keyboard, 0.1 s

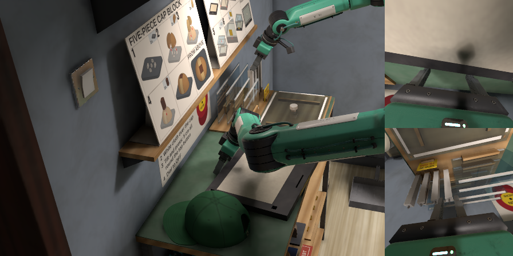R 176 826 1796, -43 88 18, -38 0 -93, 26. L 19 989 1379, -38 90 20, -48 0 -88, 90. Base. Camera 1810, -5 52 85, 100 9 0

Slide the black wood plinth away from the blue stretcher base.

L> d8 s3 x1
